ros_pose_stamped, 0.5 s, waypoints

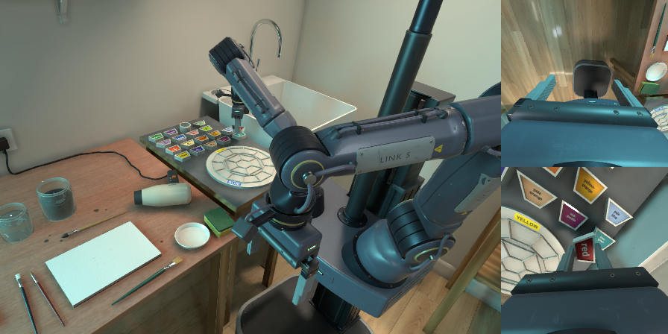R -67 -657 74, -6 -3 -100, -68 -73 6, 38. L 427 126 278, 0 0 -100, 0 -100 0, 110. Base. Camera 715 363 720, -55 -63 -55, -79 60 10
right_pose: {position: {x: -0.0667, y: -0.6567, z: 0.0737}, orientation: {x: 0.931, y: -0.364, z: -0.021, w: 0.026}}
right_gripper: {position: 0.0376}
left_pose: {position: {x: 0.4272, y: 0.1262, z: 0.2783}, orientation: {x: -1.000, y: 0.000, z: 0.001, w: 0.001}}
left_gripper: {position: 0.1100}
base: {forward: 0.0000, left: 0.0000, turn_left: 0.000}

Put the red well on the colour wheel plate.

right_pose: {position: {x: -0.0668, y: -0.5039, z: 0.0733}, orientation: {x: 0.701, y: -0.713, z: -0.032, w: 0.011}}
right_gripper: {position: 0.0318}
left_pose: {position: {x: 0.4270, y: 0.1261, z: 0.2787}, orientation: {x: -1.000, y: 0.000, z: 0.000, w: 0.000}}
